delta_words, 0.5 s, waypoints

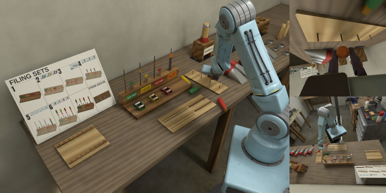R 380 746 1080, 13 80 58, -95 -7 32, 25. Camera 819, -1 63 77, 100 1 0

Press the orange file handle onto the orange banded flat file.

R left 71 up 72 away 11 tipnear 13 cw 20 tipleft 22 close 25
